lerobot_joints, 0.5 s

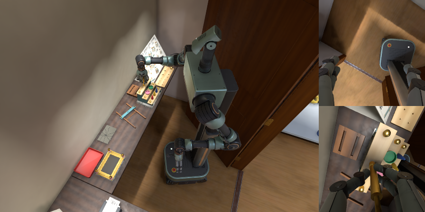R joints 1 39 106 42 -105 -167, 404 -401 195, -5 2 -100, -100 4 5, 5, tips 0 -12 146, 12 11 147, -12 10 147. L joints -43 8 126 1 -83 97, 186 281 73, 0 9 -100, 3 -100 -9, 126, tips 0 75 145, 12 -74 147, -12 -74 147. Torso joints 929. Base. Camera 370 817 1513, -5 -58 -81, -100 7 1
{"right_j1.pos": 0.7, "right_j2.pos": 39.4, "right_j3.pos": 105.8, "right_j4.pos": 42.3, "right_j5.pos": -105.1, "right_j6.pos": -166.8, "right_grip.pos": 4, "right_thumb_x.pos": 0.0, "right_thumb_y.pos": -11.6, "right_thumb_z.pos": 145.9, "right_index_x.pos": 11.5, "right_index_y.pos": 11.5, "right_index_z.pos": 146.8, "right_middle_x.pos": -11.5, "right_middle_y.pos": 9.8, "right_middle_z.pos": 147.0, "left_j1.pos": -42.6, "left_j2.pos": 8.2, "left_j3.pos": 125.8, "left_j4.pos": 0.7, "left_j5.pos": -83.4, "left_j6.pos": 97.0, "left_grip.pos": 100, "left_thumb_x.pos": 0.0, "left_thumb_y.pos": 75.1, "left_thumb_z.pos": 145.4, "left_index_x.pos": 11.5, "left_index_y.pos": -74.1, "left_index_z.pos": 146.5, "left_middle_x.pos": -11.5, "left_middle_y.pos": -74.1, "left_middle_z.pos": 146.5, "t1.pos": 929.0, "forward.pos": 0.0, "left.pos": 0.0, "turn_left.pos": 0.0}

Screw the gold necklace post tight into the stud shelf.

{"right_j1.pos": 0.6, "right_j2.pos": 39.8, "right_j3.pos": 105.6, "right_j4.pos": 42.9, "right_j5.pos": -104.7, "right_j6.pos": -160.8, "right_grip.pos": 0, "right_thumb_x.pos": 0.0, "right_thumb_y.pos": -2.0, "right_thumb_z.pos": 141.9, "right_index_x.pos": 11.5, "right_index_y.pos": 4.5, "right_index_z.pos": 143.8, "right_middle_x.pos": -11.5, "right_middle_y.pos": 2.8, "right_middle_z.pos": 144.8, "left_j1.pos": -42.6, "left_j2.pos": 8.2, "left_j3.pos": 125.8, "left_j4.pos": 0.8, "left_j5.pos": -83.4, "left_j6.pos": 97.0, "left_grip.pos": 100, "left_thumb_x.pos": 0.0, "left_thumb_y.pos": 75.2, "left_thumb_z.pos": 145.4, "left_index_x.pos": 11.5, "left_index_y.pos": -74.1, "left_index_z.pos": 146.5, "left_middle_x.pos": -11.5, "left_middle_y.pos": -74.1, "left_middle_z.pos": 146.5, "t1.pos": 929.0, "forward.pos": 0.2, "left.pos": 0.0, "turn_left.pos": 0.0}
